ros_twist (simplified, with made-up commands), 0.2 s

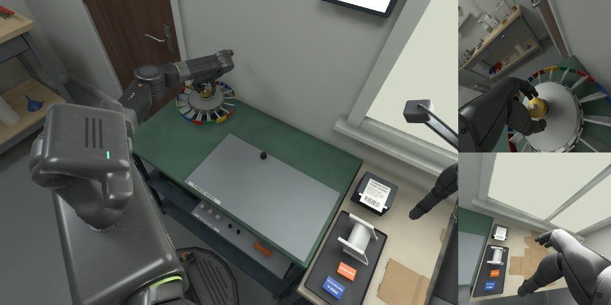R 502 -286 541, 0 0 -100, 100 0 0, 96, tips 15 -12 123, 21 106 124, 4 106 125, -13 107 122, -28 104 102. L 474 599 128, 0 0 -100, 58 -81 0, 51, tips 15 -13 124, 23 -80 126, 6 -80 125, -10 -41 66, -21 -40 59. Base. Camera 101 -289 943, 29 52 -80, 87 -50 -1

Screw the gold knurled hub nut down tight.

right_twist: {linear: {x: 0.000, y: -0.002, z: 0.000}, angular: {x: 0.00, y: 0.00, z: 0.00}}
right_gripper: {position: 0.096}
right_thumb: {thumb_x: 0.000, thumb_y: 0.000, thumb_z: 0.000}
right_index: {index_x: 0.000, index_y: 0.000, index_z: 0.000}
right_middle: {middle_x: 0.000, middle_y: 0.000, middle_z: 0.000}
right_ring: {ring_x: 0.000, ring_y: 0.000, ring_z: 0.000}
right_little: {little_x: 0.000, little_y: 0.000, little_z: 0.000}
left_twist: {linear: {x: -0.001, y: -0.004, z: 0.000}, angular: {x: -0.04, y: -0.01, z: 0.72}}
left_gripper: {position: 0.042}
left_thumb: {thumb_x: 0.000, thumb_y: -0.015, thumb_z: 0.000}
left_index: {index_x: 0.000, index_y: 0.015, index_z: 0.000}
left_middle: {middle_x: 0.000, middle_y: 0.015, middle_z: 0.000}
left_ring: {ring_x: 0.000, ring_y: 0.000, ring_z: 0.000}
left_little: {little_x: 0.000, little_y: 0.000, little_z: 0.000}
cmd_vel: {linear: {x: 0.000, y: 0.000}, angular: {z: 0.00}}
